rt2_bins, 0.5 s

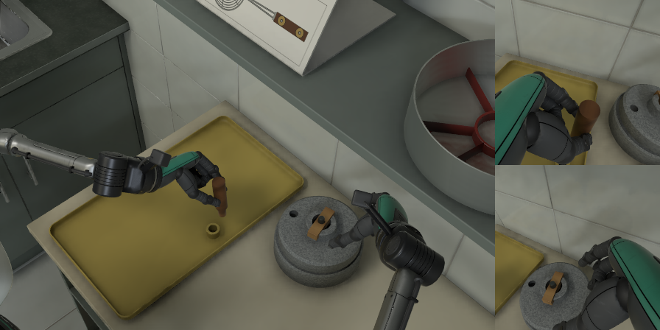R 594 -328 206, -3 62 -78, 100 3 -2, 57, tips 15 -2 125, 15 96 126, 6 43 74, -10 40 66, -21 39 59. L 553 -76 137, 22 -68 -70, -95 -31 0, 9, tips 15 -29 124, 16 -63 125, 7 -44 65, -10 -41 57, -21 -41 52. Base. Camera 5 -545 1100, 51 37 -77, 58 -81 -1

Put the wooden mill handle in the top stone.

0 128 128 128 128 128 128 103 128 128 128 128 128 128 128 128 128 128 128 128 128 128 128 165 86 178 128 128 128 255 129 128 129 128 128 128 128 127 127 128 126 127 128 128 128 128 128 128
